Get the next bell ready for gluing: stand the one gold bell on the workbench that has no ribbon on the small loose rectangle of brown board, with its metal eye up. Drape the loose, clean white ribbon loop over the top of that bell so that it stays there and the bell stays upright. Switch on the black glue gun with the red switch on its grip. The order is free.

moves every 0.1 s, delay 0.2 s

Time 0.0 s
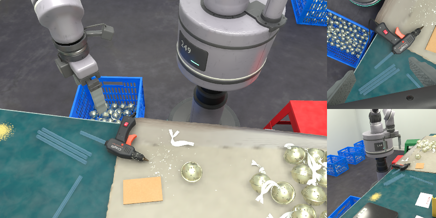C556 R452641354500600500560500420110e501526395

hold
R503500498500499500500
R507499496500498500500
R514498492499495500500
R523498487499492501500
R532497482499489501500
R540495477498486500500
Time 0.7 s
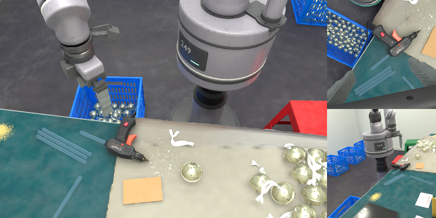C556 R456641351500600499565500424110e503525395

R545495475498485500500
R546495474498484501500
R547495474498484501500
R547495474498484500500
R547494473498484500500
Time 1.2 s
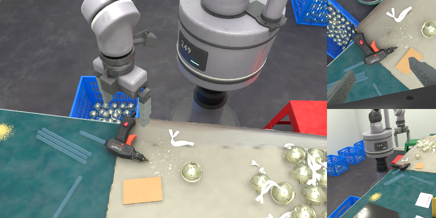C556 R477638339498600496581500442110e516520391

R548495473498484500500
R547495474498484500500
R546495474498484500500
R541495476498485500500
R535496480498488499500
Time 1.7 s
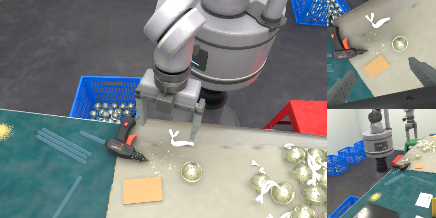C556 R505635323497600492596501472110e529517387

R525497486499492499500
R515498491499494499500
R508500495
R503500498
hold
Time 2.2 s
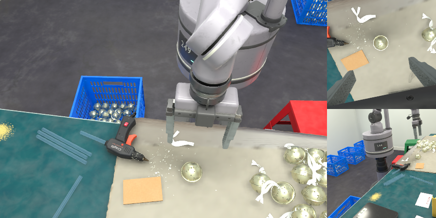C556 R520634315499599490599500489110e536518384

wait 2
R500502500
R500507500e500507500
R500514500e501514501
R500519500e500519501
R500524500e500521499
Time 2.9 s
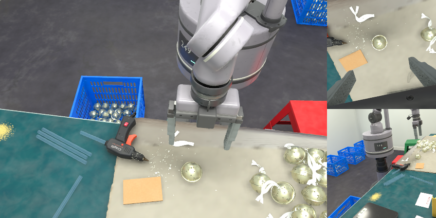C556 R520634315499599490599500489110e536519383

R500525500e500522498
R500522500e500521499
R500520500e500520500
R500520500e500520500
R500520500e500520500
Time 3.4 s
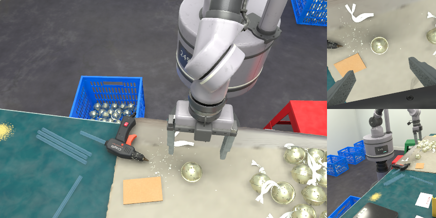C556 R520647315499599490599500489110e536530383

R500519500e501519501
R500519500e501519501
R500520500e500520500
R500520500e500520500
R500520500e500520500
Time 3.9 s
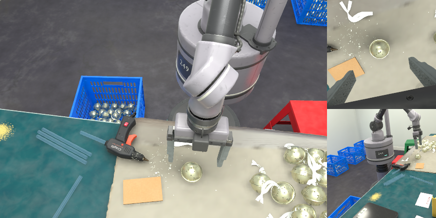C556 R520658315499599490599500489110e536542383

R500519500e501519501
R500515500e501518503
R500509500e501513503
hold
hold
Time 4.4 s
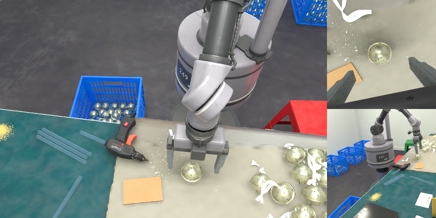C556 R520669315499599490599500489110e536552383

hold
hold
R500505501
R500510502
R500518504
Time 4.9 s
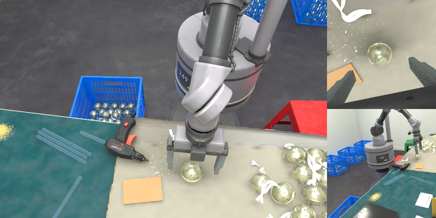C556 R520670315499599490599500489110e536554384

R500525505500499501482
R500528504
R500528503
R500522502
R500515501
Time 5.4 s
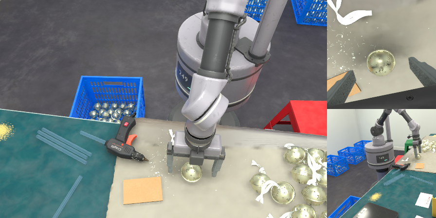C556 R520680317499599490600500490110e535557380

R500509500
R500504500
R500501500
hold
hold
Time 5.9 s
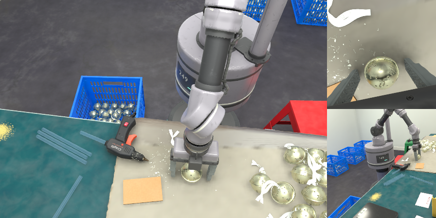C556 R520688317498599490600501490092e534561376

R500500500500500500464
hold
hold
hold
hold
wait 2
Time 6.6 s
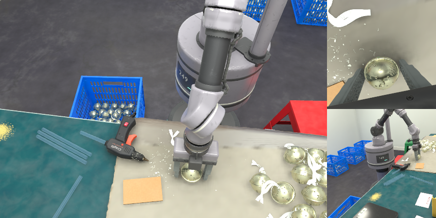C556 R520688317498599490600501490062e534561376

hold
R500498500
R500494500
R498487500
R496479499
R488475496500503500500
R475474491500507500500
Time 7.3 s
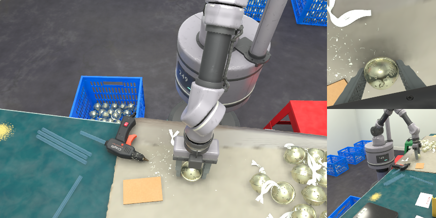C556 R520685317498599489600501490061e535559378

R464481488500510500500
R456490486500512500500
R453497484500512500500
R452501484500512501500
R457508486500510502500
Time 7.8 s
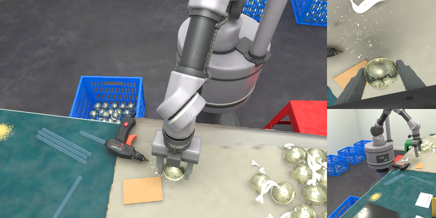C556 R505674312498599490597500476061e529559380

R467518489499507501500
R479524492
R491523496499501501500
R499519499
R501514500
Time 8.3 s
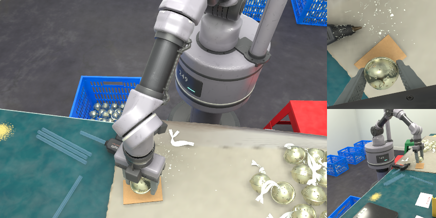C556 R486679306497600491592500462061e518571373

R500509500
R500505500
R500503501
hold
R501501500
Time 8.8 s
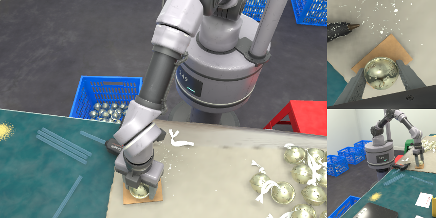C556 R484687305495599490592500461061e517574371

hold
hold
R500501500500500500527
hold
hold
hold
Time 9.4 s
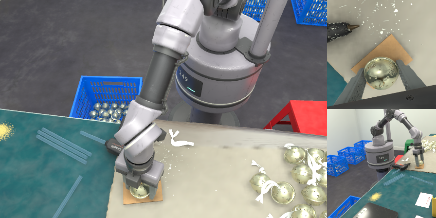C556 R484687306495599490592501461061e517574371

hold
hold
R500497500
R500493501
R501484502
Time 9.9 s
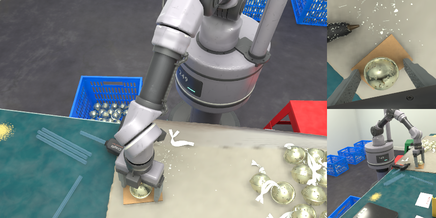C556 R484687306495599490592500461088e517575371

R501474502
R503465506
R507460513499499500500
R513466524497495500500
R519482536494491501500
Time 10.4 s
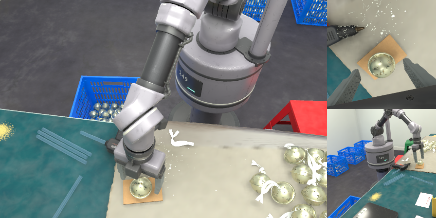C556 R485676307495599490592501462088e519568375

R522499542492488501460
R524510543492487501460
R523516540492488501460
R520518535492489501500
R517519530492489501500
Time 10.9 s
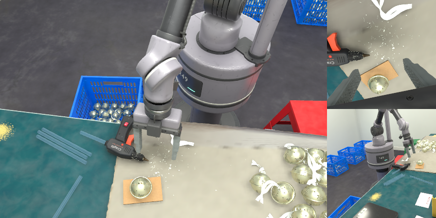C556 R497670328496597475598499481088e527549394

R514518526494491501460
R512516524495493501472
R511514520496494501500
R508511515497495500500
R505508509498496500500
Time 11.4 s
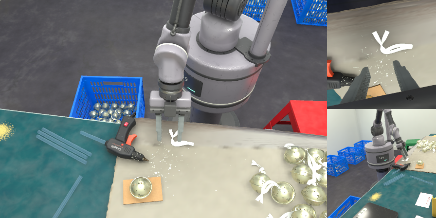C556 R505679342499593463600500497048e527546400

R502505505
R502502502499499500500
hold
R500501500
hold
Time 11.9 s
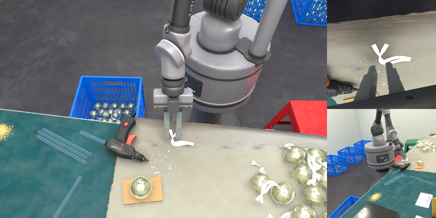C556 R507682347501591459600500502020e525547400

hold
R500503500500501500497
R500507500
R500510499500501501500
R500512499
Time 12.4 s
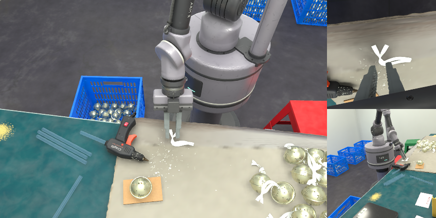C556 R507683347501591459600500502020e524547400

R500511499500501500500
R499508500
R500505500
hold
hold
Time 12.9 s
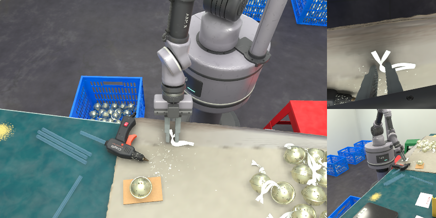C556 R507689347500591459600500500017e521551395

R500503500500500500483
hold
hold
hold
hold
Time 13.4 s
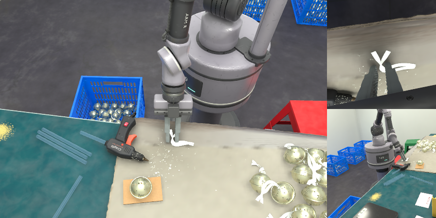C556 R507689347500591459600500500017e521551395

hold
hold
hold
hold
hold
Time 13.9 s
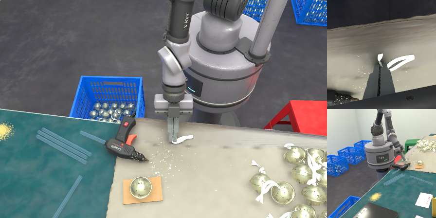C556 R508689347500591459600500500001e521551395

hold
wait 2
R499502499501500500508
R499499499
R499495499
R499487499
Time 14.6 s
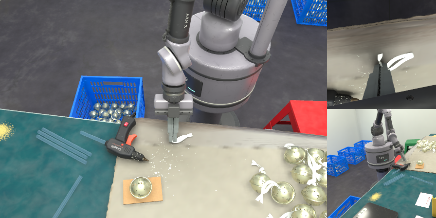C556 R508689347500591459600500500001e521551395

R500479499
R499472498
R498466496
R496461494500499500500
R495458491
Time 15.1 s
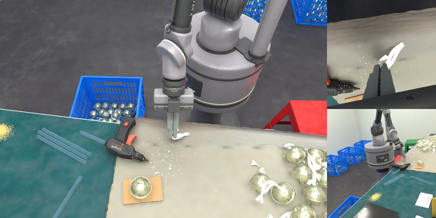C556 R507682346500591460600500500002e526545402

R490462484
R484468475
R480477467
R478486463
R477493461
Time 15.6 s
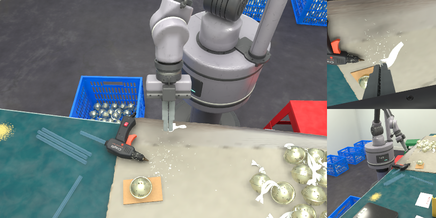C556 R502659339500591460600500501002e534540412

R477497460
R479500462
R481501466
R484501472
R487501478
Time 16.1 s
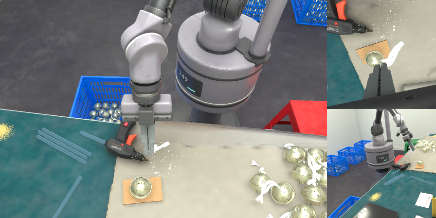C556 R490655318501592461600500501002e526547399

R491501485
R495501490
R497500494
R499500497
R499500498
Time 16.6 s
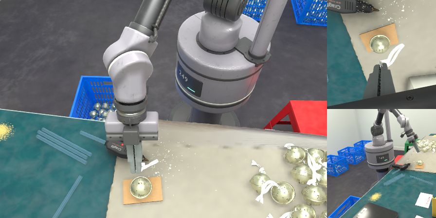C556 R483655307500592460600500501002e521553392

R500500499
hold
hold
R499501501500502500500
R498502501500504500500
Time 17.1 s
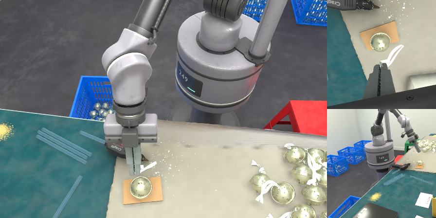C556 R483656306500591459600500501002e521553392

R497504500500506500500
R496506501500508500500
R495508502500511500500
R494509502500514501500
R493510501500515501500
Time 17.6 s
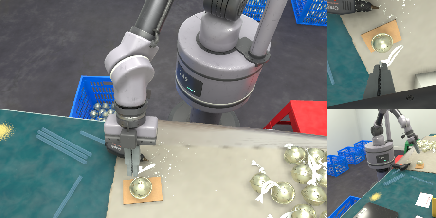C556 R481658307496591460599500490002e521553391

R492511502500515500500
R493511502500515500500
R494510502500514500500
R495510502500512500500
R496510502500510500500
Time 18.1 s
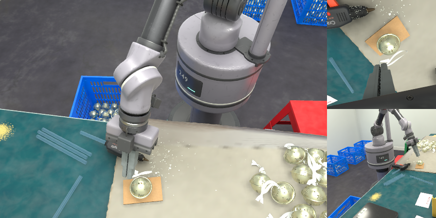C556 R478663308485591462593500462002e521554389

R498509501500507501500
R499507500500504501500
R499505500500502500500
R500503500
R500502500500501500500
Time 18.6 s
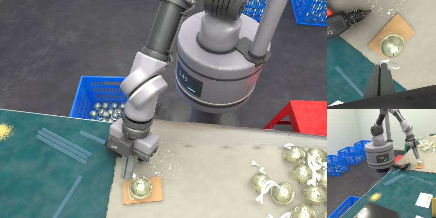C556 R476668308479591465586501450002e521556387

hold
hold
hold
hold
hold
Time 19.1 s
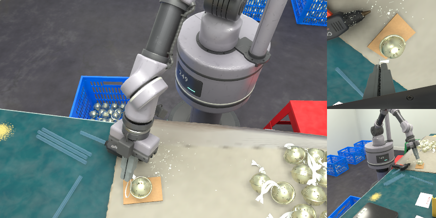C556 R476669308479591465586500449002e521557386

hold
hold
R501498501
R502496502
R503494504
R504492505
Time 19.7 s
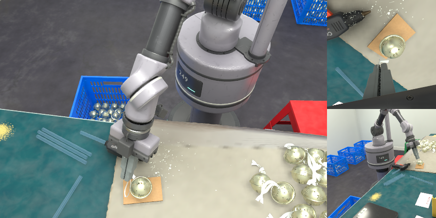C556 R476669308479591465586501449002e522556386

R507489506
R509488507
R511490505
R512495503
R510498501
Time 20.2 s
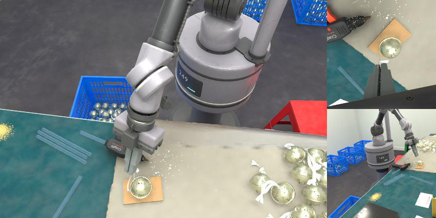C556 R479663311478591465586501449002e524552390

R508500500
R505500499
R502500499
hold
hold
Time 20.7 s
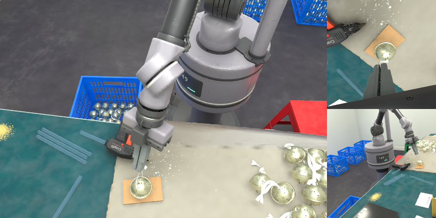C556 R484662312479591465586501449002e527551392

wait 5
R501500500
R502502500
R502504500
R503507501
R503510502
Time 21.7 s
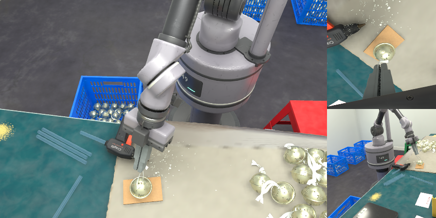C556 R485663312479591465586501449002e527551391

R502512502
R500513500
R499512498
R498510495
R498507494
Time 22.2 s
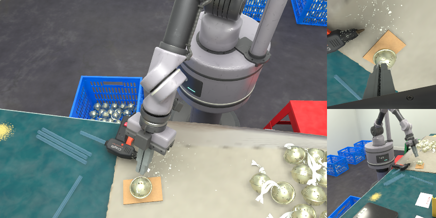C556 R486669312479591465586501449002e527552389

R498505495
R498503496
R499501498
hold
hold
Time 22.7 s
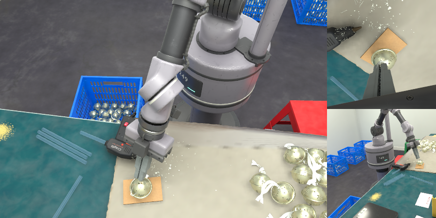C556 R484672310479591465586501449002e525555386

R500500500500500500511
hold
hold
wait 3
R500498500
R500494500
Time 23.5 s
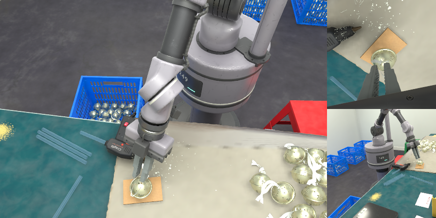C556 R484672310479591465586501449013e525555386

R500490500
R500487500
R500482501
R499477504
R494480514501500499497
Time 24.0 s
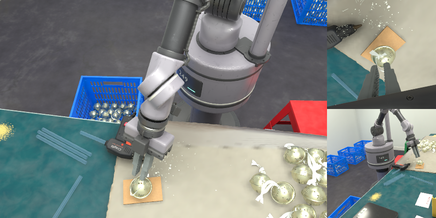C556 R484668310479591465586501449013e526554388

R488489529503499498500
R483499541505499497500
R482505546506499497497
R481508546507499497500
R482511546507499497497
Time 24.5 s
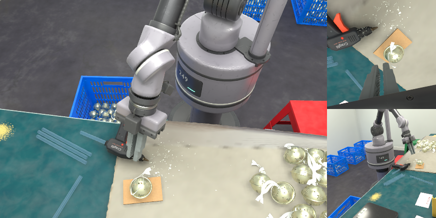C556 R481660319481592467586500450009e526548397

R482516544507499497500
R484522540507499497500
R487526533505499498500
R490526525504500499500
R493521517503500499500
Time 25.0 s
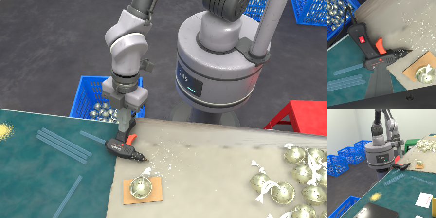C556 R471667345488597478588500452000e519547403

R496515510
R498510506
R499505503
R500502501
hold
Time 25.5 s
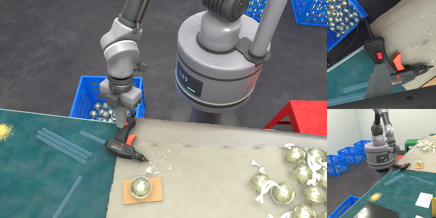C556 R467677354490598481588500453000e513551402

hold
hold
hold
hold
hold
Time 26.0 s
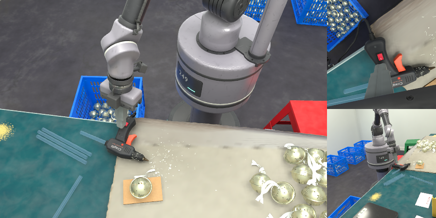C556 R467678354490598481588500453000e513551402

hold
hold
hold
hold
R500501500500499500500
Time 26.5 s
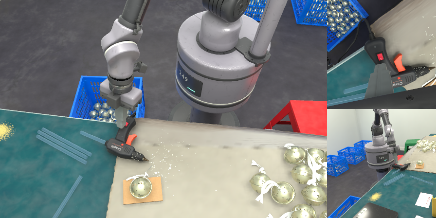C556 R467678354490598481588500453000e513551402

R501503500500497500500
R502504499500496500500
R502504499500496500500
R501504499500496500500
R500504500
R500504500
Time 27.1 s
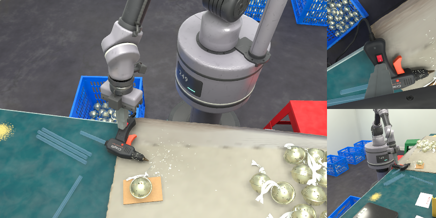C556 R468680354491598481590500457000e512552401

R501504500
R501504500
R500504500
R500505500
R500505500
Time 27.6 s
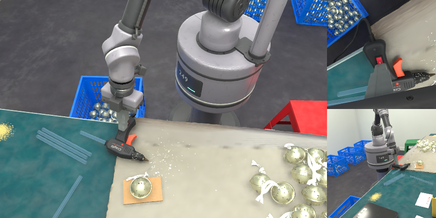C556 R468682354491598481591500459000e511553400

hold
R500500500
hold
hold
hold
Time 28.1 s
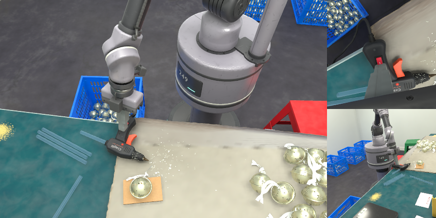C556 R468682354491598481591500459000e511553400

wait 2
R500490500
R500481500
R500482500
R500489500
R500495500
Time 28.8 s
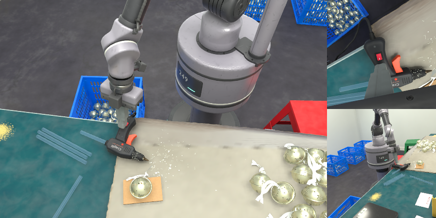C556 R468677354491598481591500459000e513551402

hold
hold
hold
R500501500
R500503500
R500505501
